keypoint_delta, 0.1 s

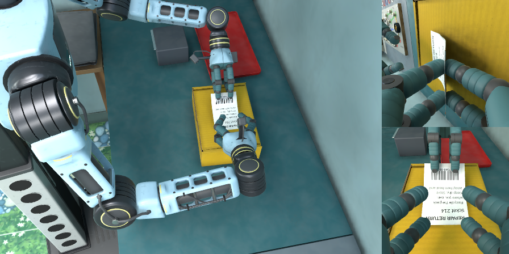R 105 867 599, -10 37 92, 99 0 11, 32, tips 19 -24 131, 19 24 131, -19 24 131, -19 -24 131. L 91 898 724, 9 58 -81, -7 82 57, 0, tips 18 5 131, 19 -6 130, -19 -5 131, -19 6 130. Base. Camera 1022, -1 83 56, 100 1 0

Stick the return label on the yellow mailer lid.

R500500500505500501496500500t500500500i500500500m500500500r500500500 L501507496498520519499523515t500484492i500524485m500521488r500479488 B500500500
